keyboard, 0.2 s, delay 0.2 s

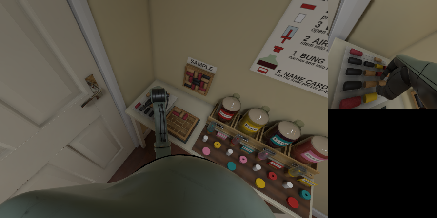R -36 730 568, 21 97 12, -33 -5 94, 10, tips 19 35 149, 21 77 150, 8 53 89, -13 48 80. Base. Head 21 55. Camera 802, 0 82 57, 100 0 0

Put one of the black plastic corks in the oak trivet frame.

> a27 f5 w14 k2 q12 l1 x1
